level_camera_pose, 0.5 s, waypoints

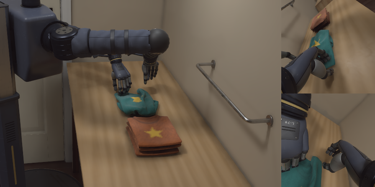R 83 783 1677, 0 100 0, 9 0 100, 33, tips 15 23 124, 21 71 125, 4 71 125, -12 71 122, -27 73 109. L -52 840 1646, 0 100 0, -52 0 85, 33, tips 15 -23 124, 21 -71 125, 4 -71 125, -13 -71 122, -28 -73 109. Camera 864, 3 46 89, 100 -7 0
R521696669500600500509500600033t500500500i500500500m500500500r500500500l500500500 L487710662500600500448500585033t500500500i500500500m500500500r500500500l500500500

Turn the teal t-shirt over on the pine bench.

R521696669500600500509500600032m500499500 L487712662500600500448500585033m500500499r500501500
